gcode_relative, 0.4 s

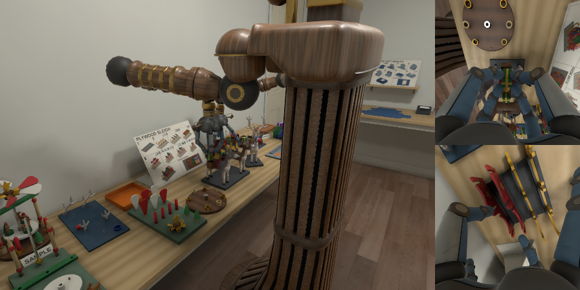R 693 -415 115, 13 1 -99, -43 90 -5, 86, tips 0 -53 179, 146 0 157, 0 52 179, -146 0 157. L 423 -14 217, -1 1 -100, 71 71 0, 29, tips 0 23 179, 25 -1 179, 0 -26 179, -24 0 179. Base. Camera -367 931 711, 58 -74 -35, -79 -61 -2

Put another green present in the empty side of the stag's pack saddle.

T1 G91 G1 X0.0 Y0.3 Z0.2 A0.0 B0.0 C0.0 S86.6
T2 G91 G1 X-0.7 Y-2.1 Z-0.8 A0.0 B0.0 C0.0 S14.6
